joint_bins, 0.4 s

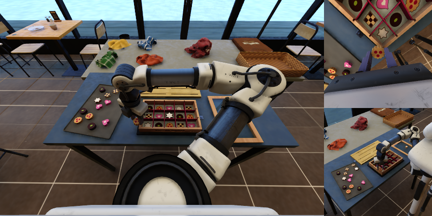R joints 52 105 -78 139 -71 86 121, 527 111 73, 0 1 -100, -54 -84 -1, 36. Torso joints 592. Base. Head 0 52. Camera 246 0 511, 62 0 -78, 0 -100 0

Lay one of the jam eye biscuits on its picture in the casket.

191 115 133 134 124 139 100 76 128 128 128 128 128 128
